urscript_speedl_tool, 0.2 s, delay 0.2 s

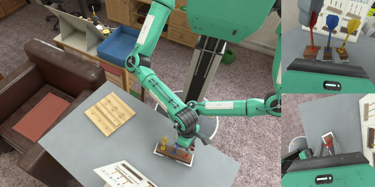R 227 868 338, 25 95 -20, -62 0 -79, 33. L 186 948 389, -46 26 -85, -88 0 47, 26. Base. Camera 1012, 0 80 60, 100 0 0

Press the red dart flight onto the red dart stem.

speedl(in_tool([0.002, -0.001, 0.007, -0.04, -0.01, -0.01]), a=5) # right
rq_move(199) # right
speedl(in_tool([0.000, 0.000, 0.000, 0.00, 0.00, 0.00]), a=5) # left
rq_move(196) # left
set_base([0.000, 0.000, 0.00])
